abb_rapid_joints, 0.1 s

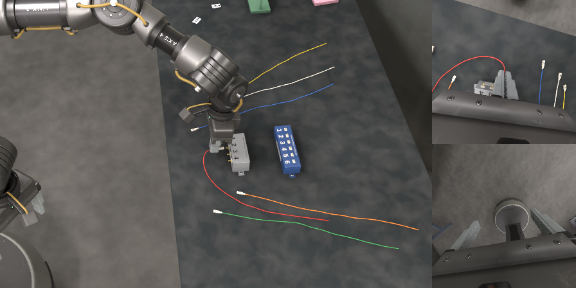R joints 138 -9 -133 104 -30 36 -156, 457 7 181, 0 0 -100, 0 -100 0, 110. L joints 102 33 -135 50 -69 37 -34, 612 479 39, -8 -7 -99, -62 78 0, 3. Torso joints 668. Camera 1084 -360 1229, -31 55 -78, 86 51 2
T_ROB_R: MoveAbsJ [138.4,-9.3,-132.7,103.5,-30.3,36.2,-156.2], vmax, fine, tool0;
T_ROB_R: g_MoveTo 110.0;
T_ROB_L: MoveAbsJ [101.9,33.4,-135.2,50.1,-68.8,36.8,-34.0], vmax, fine, tool0;
T_ROB_L: g_MoveTo 2.5;
Set_torso [668.0];

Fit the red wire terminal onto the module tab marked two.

T_ROB_L: MoveAbsJ [101.9,33.4,-135.3,50.0,-68.7,36.8,-34.1], vmax, fine, tool0;
T_ROB_L: g_MoveTo 0.0;
